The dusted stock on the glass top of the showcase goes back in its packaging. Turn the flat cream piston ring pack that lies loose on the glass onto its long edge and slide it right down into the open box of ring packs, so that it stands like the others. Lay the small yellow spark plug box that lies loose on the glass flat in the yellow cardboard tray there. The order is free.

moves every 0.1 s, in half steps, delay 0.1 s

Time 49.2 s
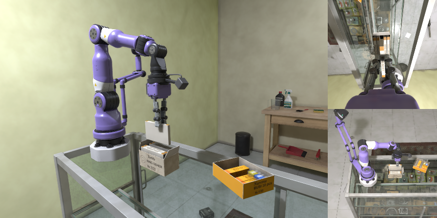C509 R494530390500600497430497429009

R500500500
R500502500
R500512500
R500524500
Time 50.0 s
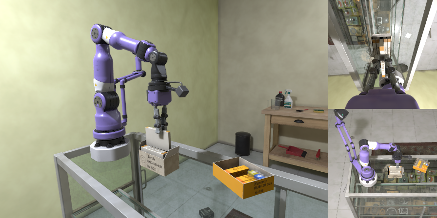C509 R494537390500600497430497429009

R498538500
R498546502
R500538502
R500524500
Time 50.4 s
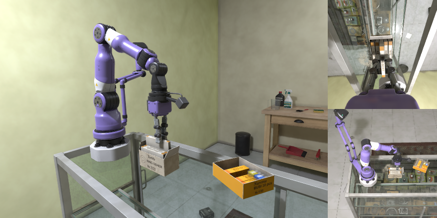C509 R494545390499600497430497429009

R500510500
hold
R500500500
hold
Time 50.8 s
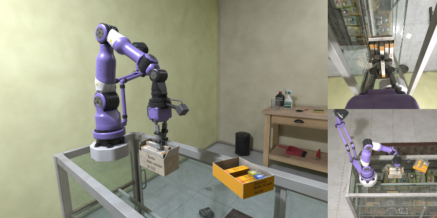C509 R494548390500600497430497429009

R500500500500500500506
hold
hold
hold
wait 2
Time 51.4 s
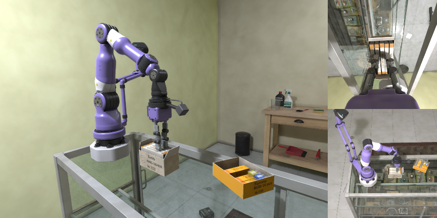C509 R494547390500600497430497429015

R500496500
R500482500
R500462500500500500540
R500430500500500500540
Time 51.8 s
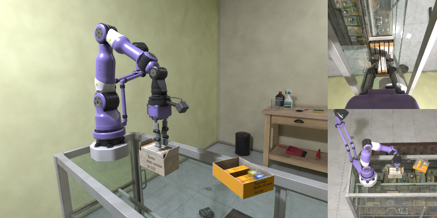C509 R494543390500600497430497429015

R500410500500500500540
R500422500500500500540
R500448500500500500533
R500476500
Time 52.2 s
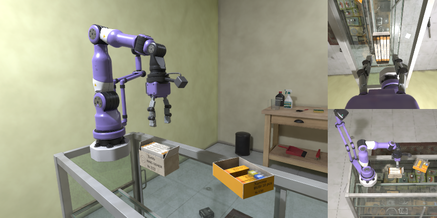C509 R494528390500600496430498429055

R500494500
hold
hold
hold
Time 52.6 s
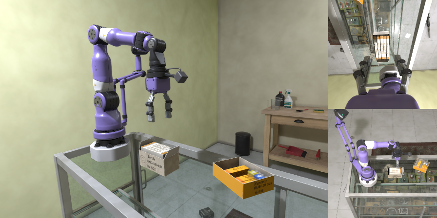C509 R494526390500600496430498429060

hold
hold
hold
hold
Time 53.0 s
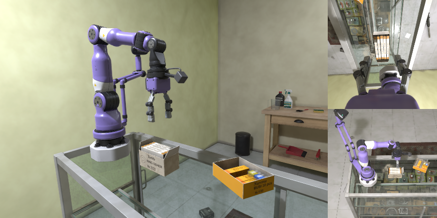C509 R494526390500600496430498429060

hold
hold
hold
hold
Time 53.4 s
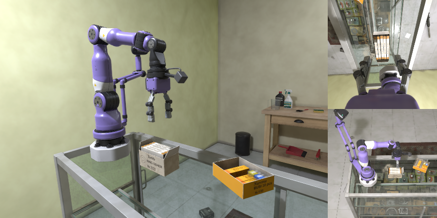C509 R494526390500600496430498429060

done
